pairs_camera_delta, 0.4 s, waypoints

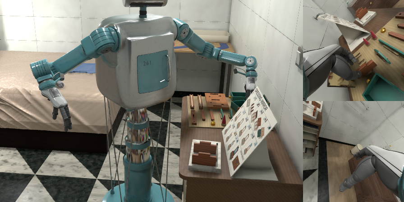R -356 82 1365, -1 92 38, 65 30 -70, 96, tips 15 -12 123, 21 106 124, 4 106 125. L 546 2 1954, -1 93 37, 7 -37 93, 34, tips 15 -22 124, 21 -71 125, 4 -71 125. Base. Camera 832, 1 -93 -38

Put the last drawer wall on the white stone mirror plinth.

R: position x=+0 y=+0 z=+0 rotation rx=+0.1 ry=-0.2 rz=-0.1 thumb thumb_x=+0 thumb_y=+0 thumb_z=+0 index index_x=+0 index_y=+0 index_z=+0 | L: position x=-1 y=+14 z=+6 rotation rx=+0.0 ry=+0.7 rz=+0.0 grip=-10 thumb thumb_x=+0 thumb_y=-5 thumb_z=+0 index index_x=+0 index_y=+5 index_z=+0 middle middle_x=+0 middle_y=+5 middle_z=+0 | base forward=+0 left=+0 turn_left=+0.0
